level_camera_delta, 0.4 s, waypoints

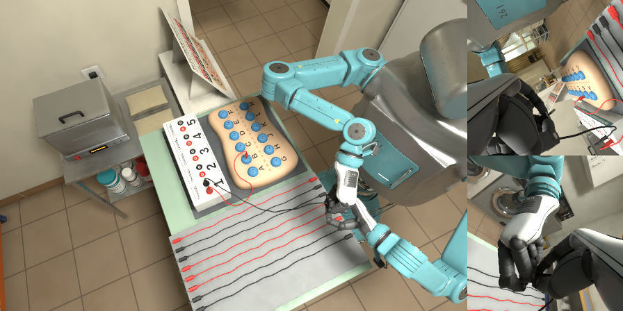R 235 768 224, -33 93 -17, -2 -19 -98, 0, tips 15 37 124, 19 58 126, 6 44 69. L 229 792 224, -91 34 23, -27 -5 -96, 3, tips 18 -34 106, 18 -59 108, 7 -45 63. Base. Camera 1896, -3 89 45, 100 3 0

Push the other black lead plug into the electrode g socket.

R500500500500500499500t504519493i500478491m500500496 L500500500500499500514t499511500i499487499m500501506 B500500500
